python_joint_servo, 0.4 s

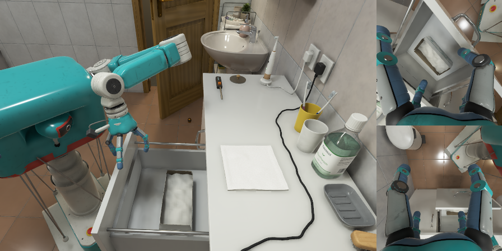R joints 123 72 -68 113 130 -105 -14, 349 -204 1027, 0 0 -100, 0 100 0, 126, tips 0 -73 123, 72 0 123, 0 72 123, -72 0 123. L joints 114 63 -78 125 -82 84 -48, 421 153 899, 29 -1 -96, -67 -71 -20, 85, tips 0 52 123, 96 0 108, 0 -46 123, -93 0 112. Torso joints 248. Camera 883 -46 1402, -55 53 -64, 68 73 2
right.servo_j([2.151, 1.248, -1.179, 1.973, 2.262, -1.826, -0.244])
right.gripper.move(0.126)
right.move_thumb(0.000, -0.073, 0.123)
right.move_index(0.072, 0.000, 0.123)
right.move_middle(0.000, 0.072, 0.123)
right.move_ring(-0.072, 0.000, 0.123)
left.servo_j([1.989, 1.100, -1.355, 2.175, -1.435, 1.467, -0.838])
left.gripper.move(0.085)
left.move_thumb(0.000, 0.052, 0.123)
left.move_index(0.096, 0.000, 0.108)
left.move_middle(0.000, -0.046, 0.123)
left.move_ring(-0.093, 0.000, 0.112)
torso.move(0.248)

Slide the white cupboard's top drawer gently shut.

right.servo_j([2.154, 1.248, -1.178, 1.970, 2.264, -1.828, -0.244])
left.servo_j([2.124, 0.683, -1.432, 2.046, -1.365, 1.603, -0.571])
left.gripper.move(0.056)
left.move_thumb(0.000, 0.040, 0.123)
left.move_middle(0.000, -0.028, 0.124)
left.move_ring(-0.096, 0.000, 0.108)
torso.move(0.247)
